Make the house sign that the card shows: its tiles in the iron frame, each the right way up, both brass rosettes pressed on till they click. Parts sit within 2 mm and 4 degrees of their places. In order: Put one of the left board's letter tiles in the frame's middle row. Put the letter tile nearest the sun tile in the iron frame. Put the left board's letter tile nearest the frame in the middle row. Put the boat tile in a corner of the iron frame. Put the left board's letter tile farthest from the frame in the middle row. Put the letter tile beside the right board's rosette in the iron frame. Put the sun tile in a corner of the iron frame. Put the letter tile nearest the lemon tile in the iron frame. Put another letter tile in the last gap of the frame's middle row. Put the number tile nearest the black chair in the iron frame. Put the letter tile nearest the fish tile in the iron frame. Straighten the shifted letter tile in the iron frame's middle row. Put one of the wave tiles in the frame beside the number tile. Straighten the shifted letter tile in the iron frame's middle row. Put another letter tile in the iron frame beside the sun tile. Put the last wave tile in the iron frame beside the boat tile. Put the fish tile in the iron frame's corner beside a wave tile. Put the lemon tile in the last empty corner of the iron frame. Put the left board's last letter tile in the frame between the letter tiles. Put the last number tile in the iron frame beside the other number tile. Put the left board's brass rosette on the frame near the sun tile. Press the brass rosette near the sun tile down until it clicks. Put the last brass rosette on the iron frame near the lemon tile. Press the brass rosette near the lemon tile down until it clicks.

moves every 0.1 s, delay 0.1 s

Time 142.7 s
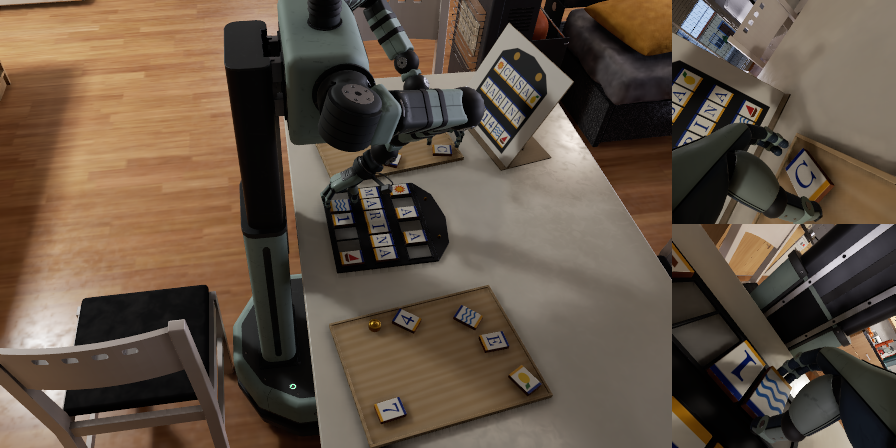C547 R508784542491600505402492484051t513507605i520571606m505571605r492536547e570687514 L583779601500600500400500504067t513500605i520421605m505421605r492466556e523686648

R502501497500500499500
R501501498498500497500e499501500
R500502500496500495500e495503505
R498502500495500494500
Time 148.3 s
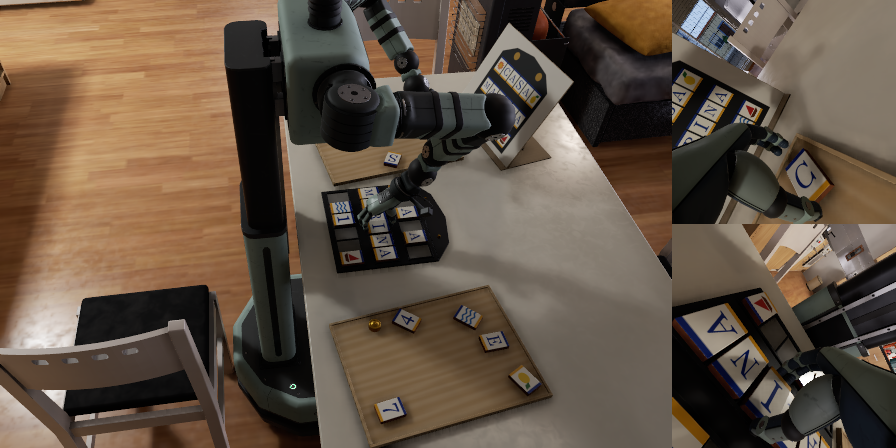C547 R532784523498599511401500484051t513506605i520570606m505570605r492534553e580678496 L583779601500600500400500504067t513500605i520421605m505421605r492466556e523686648

R501493498498500503500t501515499r500500498
R501494498498500504500
R500495498498501504500r500500498e500494503
R500497499e499493507
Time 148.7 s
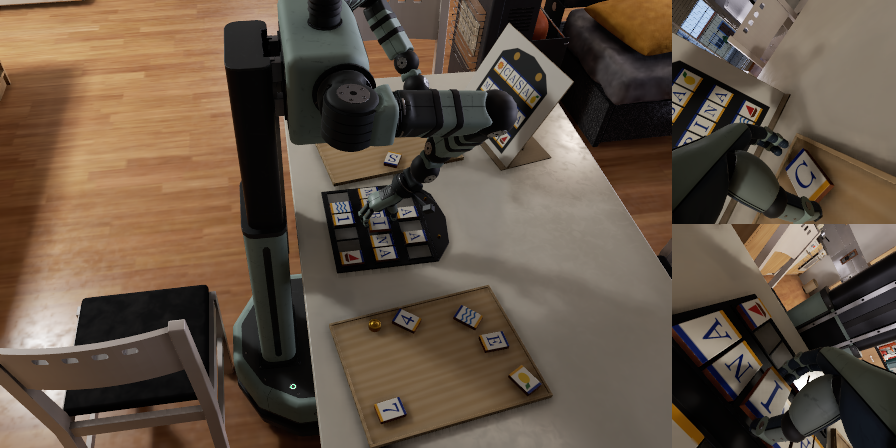C547 R532781523494599509401496484051t513505605i519569605m505569605r492534550e580676496 L583779601500600500400500504067t513500605i520421605m505421605r492466556e523686648

R500499499499500501500e499496505
Rr500501498e499498504
hold
hold
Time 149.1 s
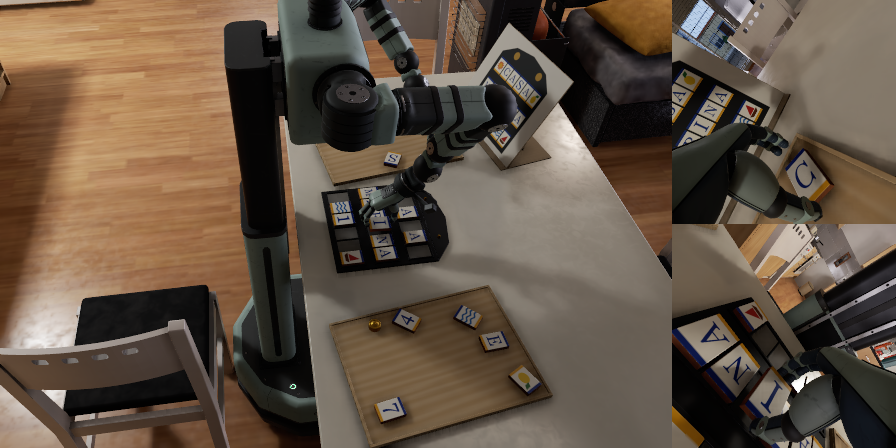C547 R532780523492599507401493485051t513505605i519570605m505569605r492534548e580674498 L583779601500600500400500504067t513500605i520421605m505421605r492466556e523686648

R498501499501499500500
R497504500502499500500t500515499r500501500
R498506500
R499506499
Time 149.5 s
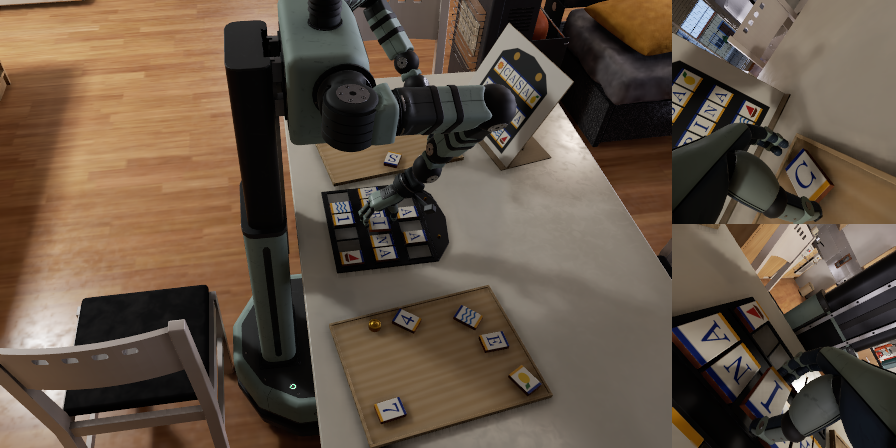C547 R532781523492599508402493484051t513505605i519570605m505569605r492535547e580675499 L583779601500600500400500504067t513500605i520421605m505421605r492466556e523686648

R499505499
R499504499
R501502498
R502501497
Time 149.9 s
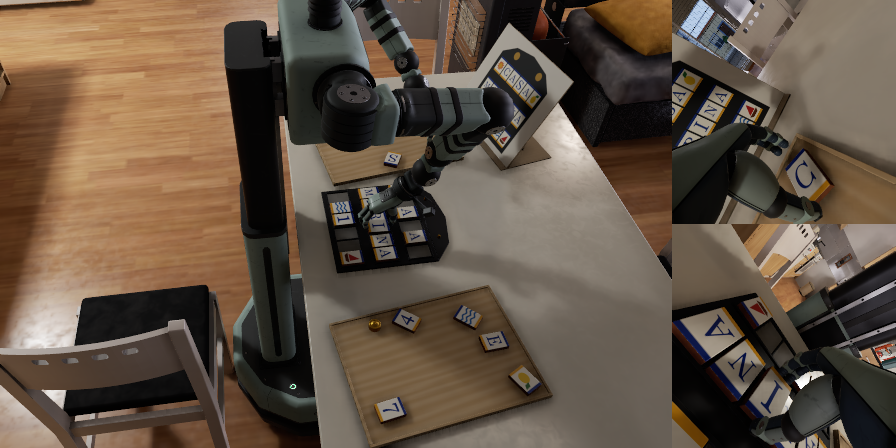C547 R532784523492599509402493484051t513505605i519570605m505569605r492536547e579677499 L583779601500600500400500504067t513500605i520421605m505421605r492466556e523686648

R501501498498500498500
R499502500496500495500
R498502501495499494500
R498501500495500495500
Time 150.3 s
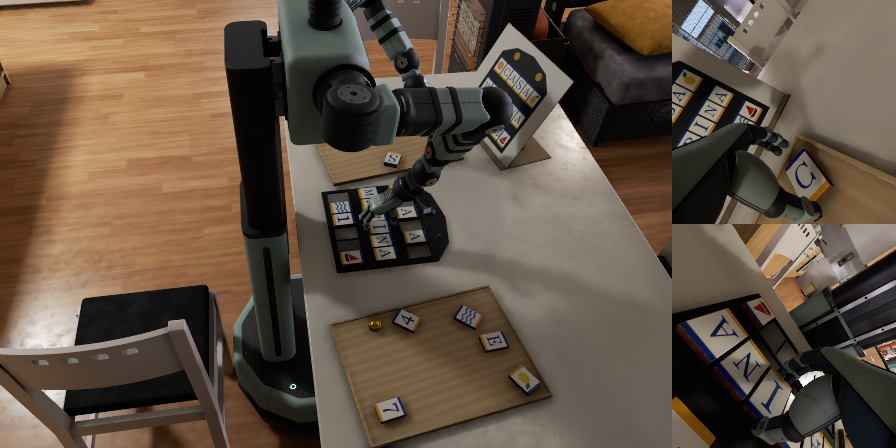C547 R533784522495600506401496484051t513506605i519570605m505569605r492536547e579677501 L583779601500600500400500504067t513500605i520421605m505421605r492466556e523686648

R498501500497500497500
R499500499
hold
hold
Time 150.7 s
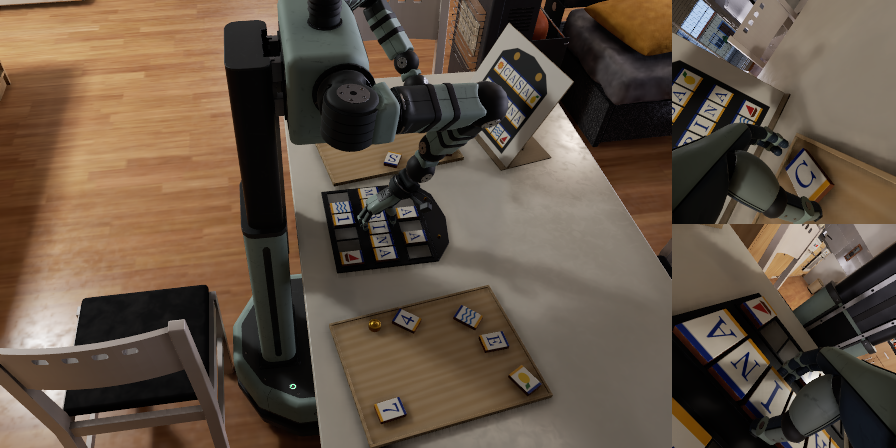C547 R532785523499600501401500483051t513505605i519569605m505569605r492536547e578676504 L583779601500600500400500504067t513500605i520421605m505421605r492466556e523686648

Rt501511499i500496500m500494499 L500504500
Rt500504500i500499500m500498500 L501508502
Rt500499500i500501500m500501500 L500511502
L500510501i500503500m500502500
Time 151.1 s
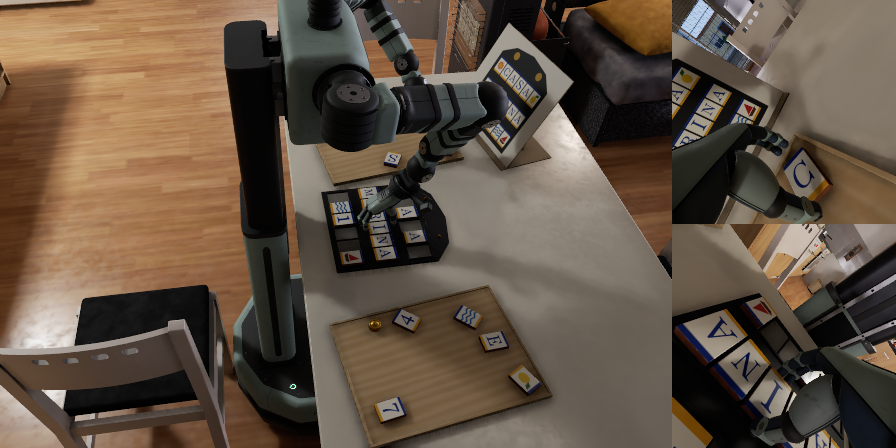C547 R532785523499600501401500483052t513505605i520570605m505569605r492536547e578676504 L584781602500600500400500504067t513500605i520421605m505421605r492466556e523687647

Ri500501500m500501500 L500508499t500499500i500502500m500501500
Rt500499500i500501500m500501500 L500504499t500494501i500504501m500503500r500500499
Rt500497500i500503500m500503500 Lt500498500i500503500r499500500
Rt500495500i500506500m500506500r500499502 L499500499t500496500i500505500m500505500
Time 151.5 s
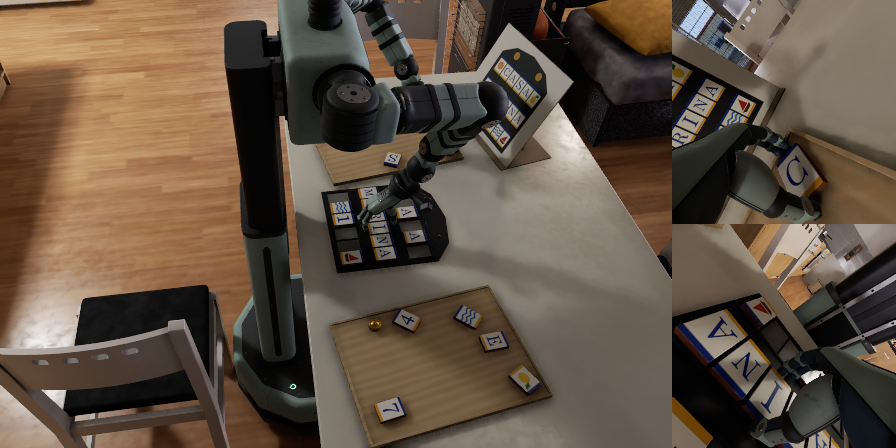C547 R532785523499600501401500483055t513503605i520571605m505571605r492536547e578676504 L584784602500600500400500504064t513499605i520423605m505422605r492466555e524689646

Rt500497500m500506500r500499504 Lt500494499m500505500
Rt500499500r500498505 Lt500493499i500505500m500505500
Rt500502500r500499505 Lt500497500i500505500m500505500r501500500
Rr500500504 L499499499i500502500m500501500
